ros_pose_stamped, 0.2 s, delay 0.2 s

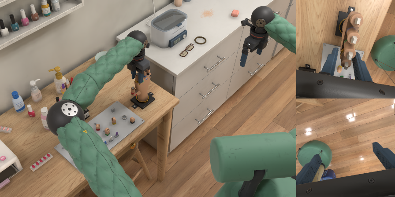R 464 -630 267, 0 0 -100, 0 -100 0, 110. L 780 -247 168, -1 0 -100, -100 -6 0, 32. Base. Camera -106 528 1313, 49 -47 -74, -68 -73 1
right_pose: {position: {x: 0.4639, y: -0.6300, z: 0.2666}, orientation: {x: -1.000, y: 0.000, z: 0.000, w: 0.001}}
right_gripper: {position: 0.1100}
left_pose: {position: {x: 0.7797, y: -0.2475, z: 0.1678}, orientation: {x: 0.729, y: -0.685, z: -0.003, w: 0.000}}
left_gripper: {position: 0.0320}
base: {forward: 0.0000, left: 0.0000, turn_left: 0.000}

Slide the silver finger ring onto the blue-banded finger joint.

right_pose: {position: {x: 0.4630, y: -0.6305, z: 0.2668}, orientation: {x: -1.000, y: 0.000, z: 0.001, w: 0.001}}
left_pose: {position: {x: 0.7726, y: -0.2247, z: 0.2181}, orientation: {x: 0.690, y: -0.724, z: -0.001, w: -0.002}}
left_gripper: {position: 0.0390}
